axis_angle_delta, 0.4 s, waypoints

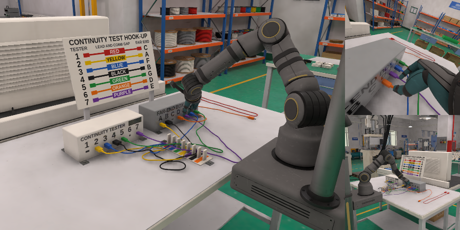R 549 -56 66, 44 3 -90, 5 -100 -1, 11, tips 12 23 105, 13 56 105, 6 36 60. Base. Camera -205 863 525, 63 -69 -37, -73 -68 3

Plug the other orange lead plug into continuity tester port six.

position: -3.2 -2.2 0.4; rotation: 0.00 0.01 1.00 32.6; gripper: 1.1; thumb: 0.0 0.0 0.0; index: 0.0 0.0 0.0; middle: 0.0 0.0 0.0
base: 0.0 0.0 0.0
